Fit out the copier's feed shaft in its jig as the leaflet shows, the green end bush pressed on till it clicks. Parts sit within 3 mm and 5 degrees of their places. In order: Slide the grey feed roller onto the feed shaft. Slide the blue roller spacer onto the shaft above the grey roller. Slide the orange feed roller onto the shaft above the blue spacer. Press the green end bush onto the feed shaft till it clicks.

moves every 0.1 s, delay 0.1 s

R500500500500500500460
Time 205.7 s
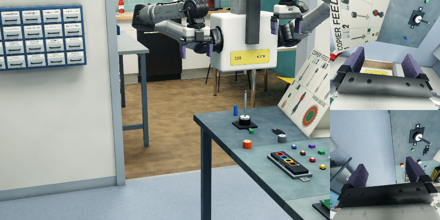C517 R526580682500600500597500524094e475547744 L620564716500600500403500476094e689533757

R502502499500501500460
R506505497500502500460
R514510493500506500500
R522516489500510500500
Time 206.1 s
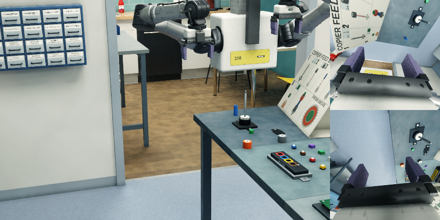C517 R528581681500600500598500522089e475547744 L620564716500600500403500476094e689533757

R532523484501517500464
R540529481502523500500
R544531479504528500500e540496471
R545531478505531499500e543499471
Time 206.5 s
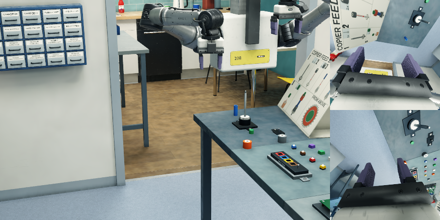C517 R541591674500600503600500495054e484546735 L620564716500600500403500476094e689533757

R543529478507533498500e542505472
R541528479508533497500e540510474
R538526479509532495500e537514477
R536525480510531493500e533518480
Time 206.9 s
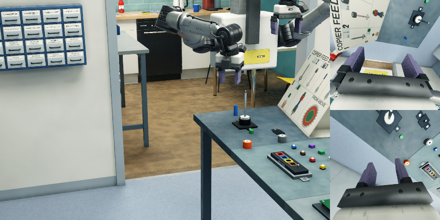C517 R559603665506599512587500451049e502547723 L620564716500600500403500476094e689533757

R535525480510530491500e528523482
R535524480510530489500e522531483
R534524479509529487500e516534486
R534524479509529486500e515532489
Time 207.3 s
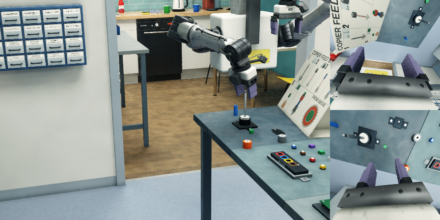C517 R573613656527594519558500419049e514557715 L620564716500600500403500476094e689533757

R534525479508528484500e513529492
R535527479506528482500e508533493
R536529479504527481500e505539494
R538531478503526480500e507542495
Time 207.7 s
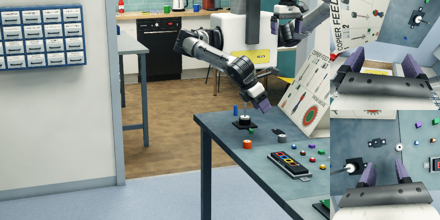C517 R588624647554583512522500402049e520570710 L620564716500600500403500476094e689533757

R537531481502519484500e514542497 Le500500500
R533527485500511490500
R525522490499505495500
R516514495
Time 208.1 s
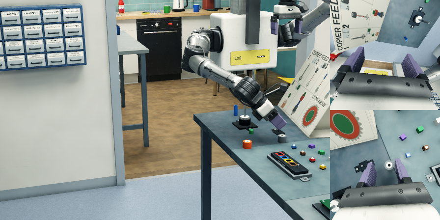C517 R602636640570571500499501400049e526586708 L620564716500600500403500476094e689533757

R507507498
R502502499
hold
hold
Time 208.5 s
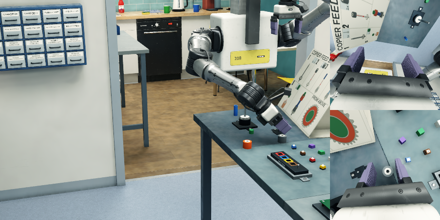C517 R605639639571571499498500400049e531590708 L620564716500600500403500476094e689533757

R500500500
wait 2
R500503500
R499507500
R499513500
R499516500
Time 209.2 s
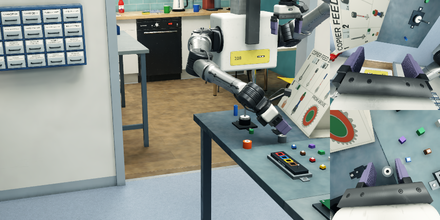C517 R605640639571571499498500400049e531591708 L620564716500600500403500476094e689533757

R500514500
R500509500
R500505499
hold
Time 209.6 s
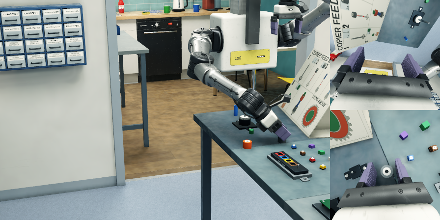C517 R605646639571571499498500400049e532594708 L620564716500600500403500476094e689533757

hold
hold
R500499500500500500460
R500499500500500500460
R500500500500500500460
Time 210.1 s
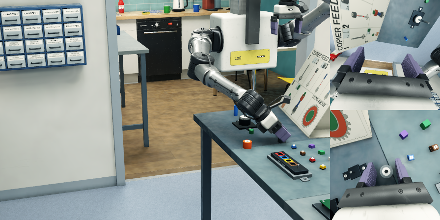C517 R605646639571571499498500400049e532595708 L620564716500600500403500476094e689533757

hold
R500500500500500500460
R500500500500500500463
hold
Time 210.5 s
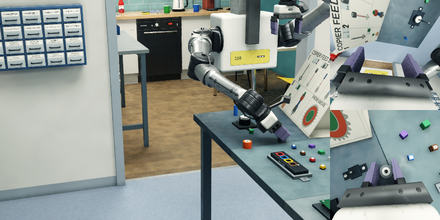C517 R605646639571571499498500400030e532595708 L620564716500600500403500476094e689533757

hold
R499498501
R497494502
R493487504
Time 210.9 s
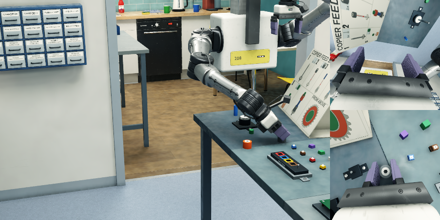C517 R604646639571571499498500400029e532594708 L620564716500600500403500476094e689533757

R487481508
R482474516e464476503
R476470524501501500500
R473468529501502500500
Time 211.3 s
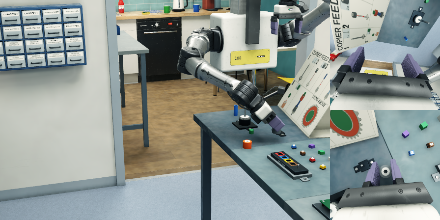C517 R599637644571571498498499400029e522588709 L620564716500600500403500476094e689533757

R472470532500502500500
R473471534500503500500
R473471535501503500500
R473471537501503500500e458475524
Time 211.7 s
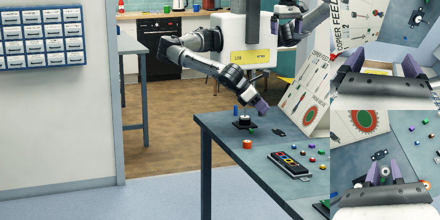C517 R588625658571571495493499400029e501577716 L620564716500600500403500476094e689533757

R473473537501503500500
R474474538500503500500
R475475538500502500500
R478478536
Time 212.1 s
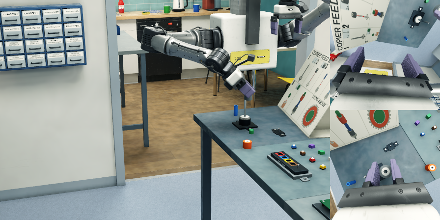C517 R577613673570570492489499401029e484569727 L620564716500600500403500476094e689533757

R483482532501501500500
R491489525
R498496516
R502500507
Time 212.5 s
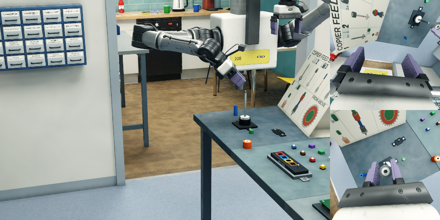C517 R572607686570571491487500401029e474567737 L620564716500600500403500476094e689533757

R502501502
R501500500e502495499
R500500500e501495500
Re500499500
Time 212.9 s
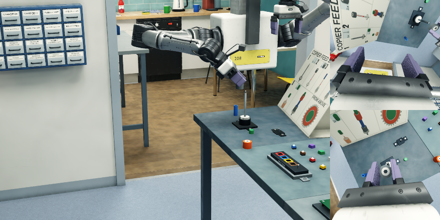C517 R572607687570571491488500401029e473566738 L620564716500600500403500476094e689533757

hold
hold
hold
R501500500
R503500499
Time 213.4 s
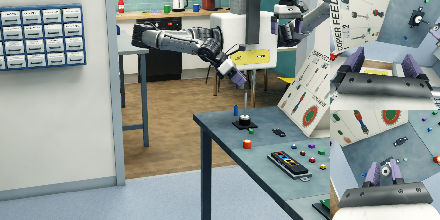C517 R572607687570571491488500401029e473566738 L620564716500600500403500476094e689533757

R505500499
R506500498
R506500499
R506500499
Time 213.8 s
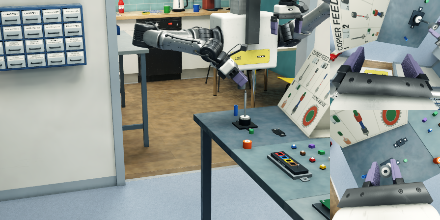C517 R574607686570571491488500401029e475565737 L620564716500600500403500476094e689533757

R505500499500499500500
R505500499
R506501499
R506502499
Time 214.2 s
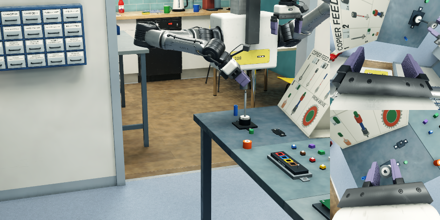C517 R577607686570571492488500401029e476565735 L620564716500600500403500476094e689533757

R504503499
R502504499
R500505500
R500506500
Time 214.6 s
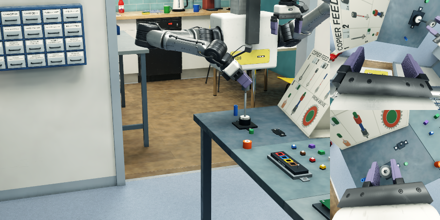C517 R578609685570571492489500401029e478565734 L620564716500600500403500476094e689533757

R500506500
R500506500
R500506500
R500506500
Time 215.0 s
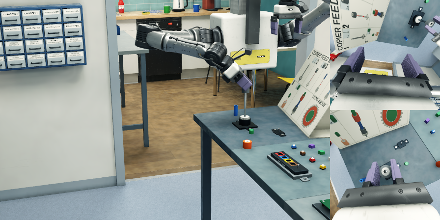C517 R578611686570571492489500401029e478566733 L620564716500600500403500476094e689533757

R500505500
R500505500
R500504500
hold
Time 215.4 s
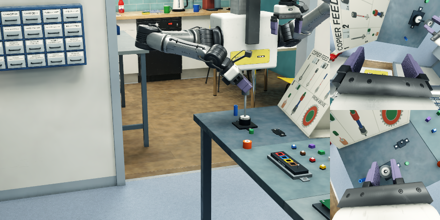C517 R578614685570571492488500401029e478567733 L620564716500600500403500476094e689533757

R500501500
hold
hold
R500502500
R500505500
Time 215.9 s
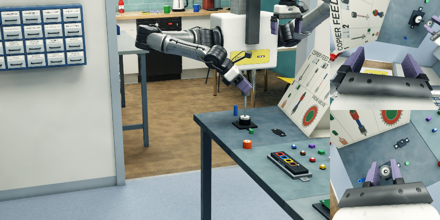C517 R578614685570571492488500401029e478567733 L620564716500600500403500476094e689533757

R500511500
R500516500
R500523500e502505497
R500528500
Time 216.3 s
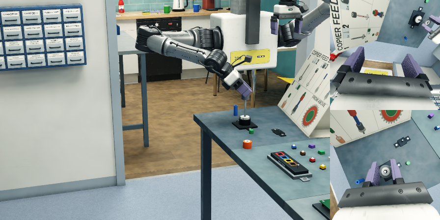C517 R578619685570571492489500401029e478569732 L620564716500600500403500476094e689533757

R500529500
R500529500
R500525500
R500520500
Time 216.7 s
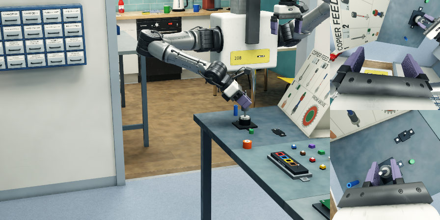C517 R578631685570571492489500401029e480573730 L620564716500600500403500476094e689533757

R499513500
R499508500
R500504500
hold
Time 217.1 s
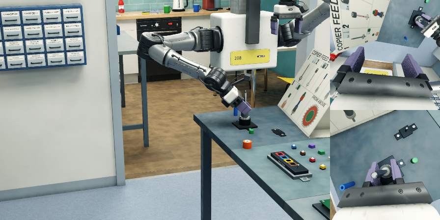C517 R578636685570571492488500401029e480576730 L620564716500600500403500476094e689533757

hold
R500500500
hold
hold
hold
R500500500500500500519
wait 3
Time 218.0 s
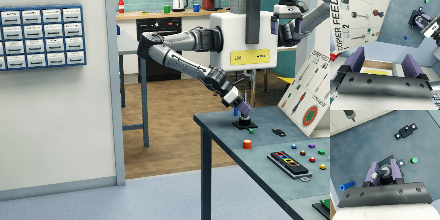C517 R578636685570571492488500401029e480576730 L620564716500600500403500476094e689533757

hold
hold
R499500500
R494499501
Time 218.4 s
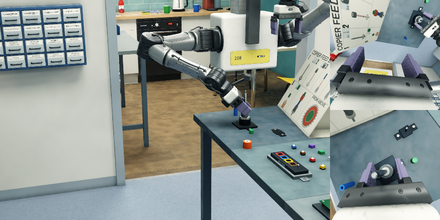C517 R578636685570571492488500401048e480576730 L620564716500600500403500476094e689533757

R488496505500499500500
R480492511500497500500
R477490519500494500500
R481489526500488500500
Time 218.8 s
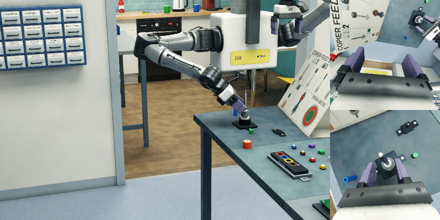C517 R572634689571571494491500400048e476576733 L620564716500600500403500476094e689533757

R489489532500483500500
R496491532500481500500
R500493531500481500500
R503494530500481500500e500498500
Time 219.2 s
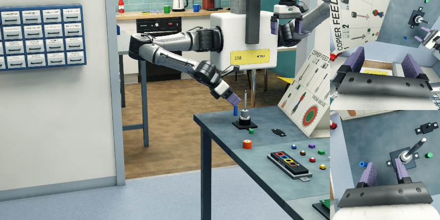C517 R568630701570571510514500401048e470578740 L620564716500600500403500476094e689533757

R505496531501481500500e504497496
R506498532501481500500
R508501532500482500500
R509506531500485500500
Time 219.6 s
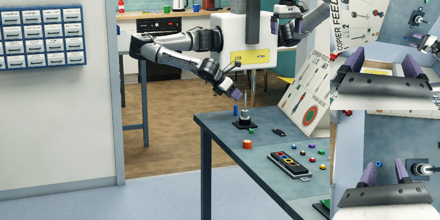C517 R571629714565571528540500408048e470577739 L620564716500600500403500476094e689533757

R508509526500490500500
R505511516501495500500
R502509506
R500505501
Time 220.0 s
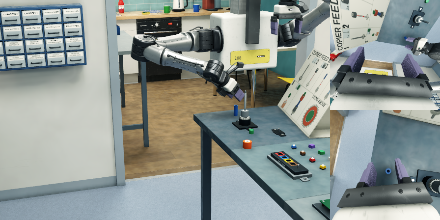C517 R574632723561570537552500414048e472578737 L620564716500600500403500476094e689533757

R500502500
hold
hold
hold
R500502499500500500490
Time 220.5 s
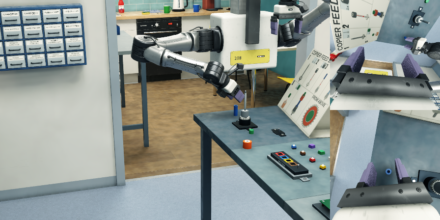C517 R574633723561570537551500414048e473579737 L620564716500600500403500476094e689533757

R500506499
R500513499
R500518499
R500521499
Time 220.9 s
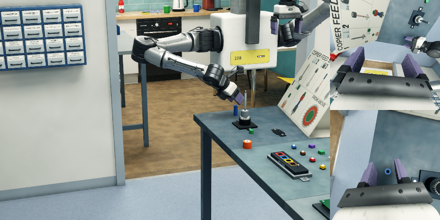C517 R574637723561570537551500414041e473580736 L620564716500600500403500476094e689533757

R500520500e504505496
R500516500
R500510499
hold
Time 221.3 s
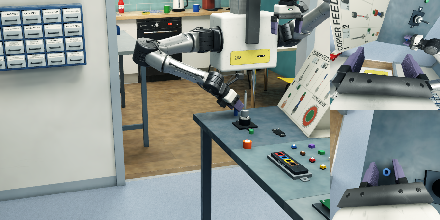C517 R574644723561570537551500414038e475583735 L620564716500600500403500476094e689533757

hold
R500500501
hold
hold
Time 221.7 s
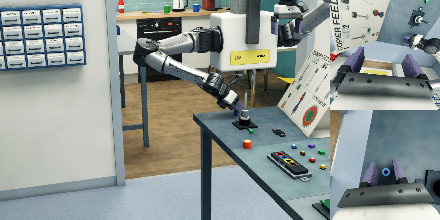C517 R574645723561570537551500414038e475583734 L620564716500600500403500476094e689533757

hold
R500500500500500500462
hold
hold
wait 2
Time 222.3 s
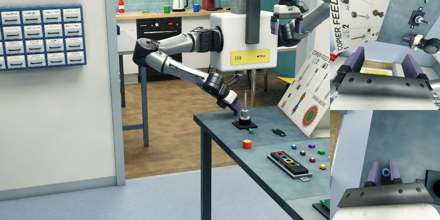C517 R574645723561570537551500414019e475583734 L620564716500600500403500476094e689533757

hold
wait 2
R500497499
R500492498
R499484494
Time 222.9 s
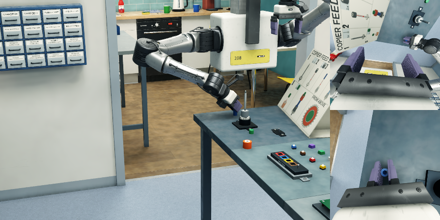C517 R574645723561570537551500414016e475583734 L620564716500600500403500476094e689533757

R498476487500501500500
R497468477500503500500
R497463468500506500500
R497462461500509500500e501484500
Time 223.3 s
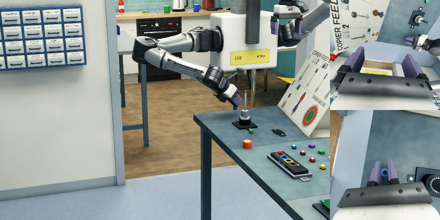C517 R573635718561570535550500413016e474580735 L620564716500600500403500476094e689533757

R497463458500512500500
R499464456499512500500
R500464455500511500500
R503467459500509500500
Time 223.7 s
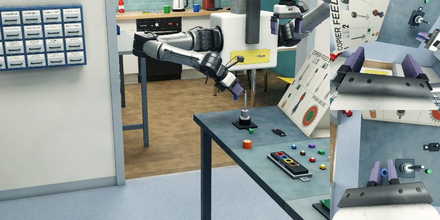C517 R571620701566571526536500407016e475574735 L620564716500600500403500476094e689533757

R505471466500506500500
R507479477500504500500
R509486488e511489493
R507493496e507491496
